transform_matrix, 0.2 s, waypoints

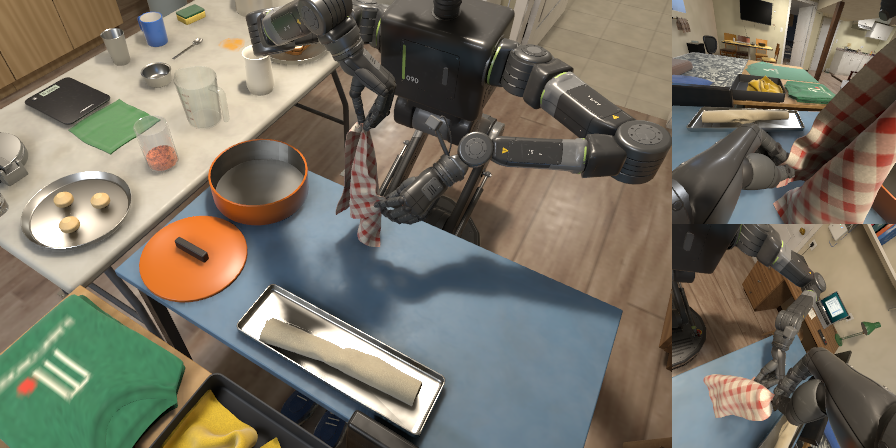R 478 32 1101, 23 -1 -97, -41 91 -10, 0, tips 16 36 124, 20 48 125, 6 47 125, -13 47 122, -27 49 110. L 496 91 907, 12 -70 -70, -99 -15 -2, 0, tips 17 -43 125, 24 -52 126, 4 -47 126, -12 -47 121, -28 -49 109. Base. Camera 1166 395 1691, -55 -35 -76, -54 84 0
right matrix: -0.885 -0.406 0.228 0.478 -0.418 0.908 -0.007 0.032 -0.205 -0.101 -0.974 1.101; gripper: 0.000; thumb: 0.016 0.036 0.124; index: 0.020 0.048 0.125; middle: 0.006 0.047 0.125; ring: -0.013 0.047 0.122; little: -0.027 0.049 0.110
left matrix: 0.090 -0.989 0.120 0.496 -0.695 -0.149 -0.703 0.091 0.713 -0.020 -0.701 0.907; gripper: 0.000; thumb: 0.017 -0.043 0.125; index: 0.024 -0.052 0.126; middle: 0.004 -0.047 0.126; ring: -0.012 -0.047 0.121; little: -0.028 -0.049 0.109
base: 0.000 0.000 0.000

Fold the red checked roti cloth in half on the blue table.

right matrix: -0.931 -0.298 0.210 0.470 -0.306 0.952 -0.005 0.029 -0.198 -0.069 -0.978 1.095; thumb: 0.018 0.061 0.113; index: 0.019 0.033 0.117; middle: 0.005 0.040 0.121; little: -0.028 0.049 0.109
left matrix: 0.077 -0.991 0.108 0.485 -0.793 -0.127 -0.596 0.123 0.605 -0.040 -0.795 0.929; thumb: 0.018 -0.071 0.113; index: 0.019 -0.033 0.118; middle: 0.005 -0.040 0.122; ring: -0.012 -0.048 0.121
